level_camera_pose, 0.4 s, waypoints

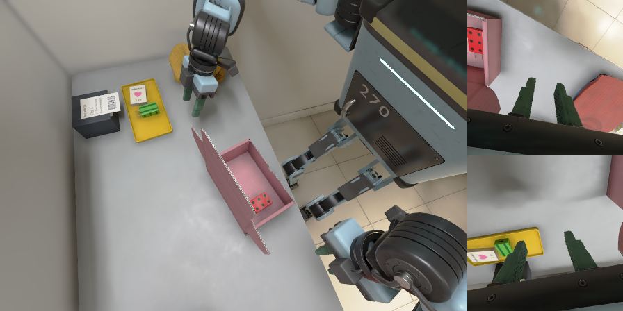R -97 512 395, -30 93 -20, 47 -3 -88, 55. L 212 466 -9, -7 100 -5, 52 0 -85, 29. Base. Camera 646, 5 91 42, 100 -5 0
R476628349470593480547497412055 L553616248493600495552500415029 B500500500

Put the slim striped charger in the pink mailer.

R441640368485599493540500408058
